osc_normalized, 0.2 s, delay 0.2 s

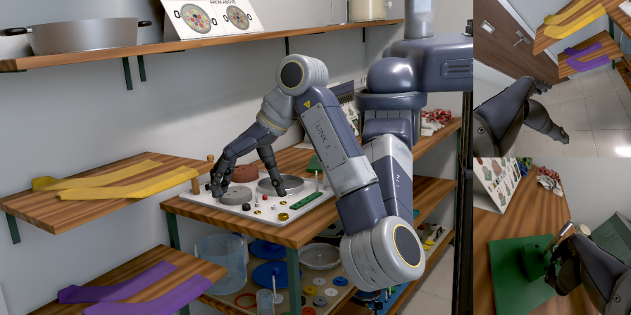R 332 -648 100, 10 -15 -98, -64 -76 5, 0, tips 18 35 106, 19 54 108, 6 45 64, -10 41 58, -22 41 53. L 322 350 283, 0 0 -100, -100 0 0, 96, tips 15 12 123, 21 -106 124, 4 -106 125, -13 -107 122, -28 -104 102. Base. Camera 42 1071 567, 37 -89 -27, -93 -36 -9

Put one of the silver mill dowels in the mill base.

[0.000, 0.006, -0.007, 0.000, 0.000, 0.000, 1.00, 0.000, 0.000, 0.000, 0.000, 0.000, 0.000, 0.000, 0.000, 0.000, 0.000, 0.000, 0.000, 0.000, 0.000, 0.000, 0.000, 0.000, 0.000, 0.000, 0.000, 0.000, -1.00, 0.000, 0.000, 0.000, 0.000, 0.000, 0.000, 0.000, 0.000, 0.000, 0.000, 0.000, 0.000, 0.000, 0.000, 0.000, 0.000, 0.000, 0.000]
